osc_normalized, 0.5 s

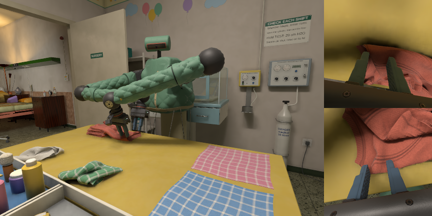R 512 197 861, 34 6 -94, 18 -98 1, 30. L 630 225 861, -34 -7 -94, 18 -98 0, 32. Base. Camera 1160 957 1143, -75 -64 -16, -65 76 -2

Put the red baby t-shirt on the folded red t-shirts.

[-0.013, -0.025, -0.068, -0.001, 0.002, 0.014, 0.41, 0.017, -0.014, -0.070, 0.000, 0.000, 0.000, 0.43, 0.000, 0.000, 0.000]
